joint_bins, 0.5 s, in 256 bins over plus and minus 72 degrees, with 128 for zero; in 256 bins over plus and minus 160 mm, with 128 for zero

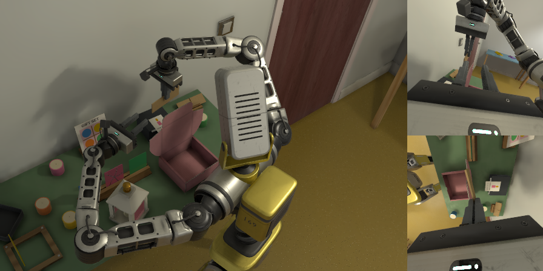R joints 131 26 -108 84 -54 95 -31, 443 -111 365, 0 0 -100, 100 -7 0, 2. L joints 99 60 -95 110 4 40 -88, 415 54 390, 0 -100 0, -100 0 0, 30. Torso joints 453. Base. Camera -332 820 1592, 35 -54 -76, -79 -61 7

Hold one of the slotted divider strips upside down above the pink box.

133 113 136 118 136 135 130 9 128 128 128 128 128 128 128 70 129 128 128 128
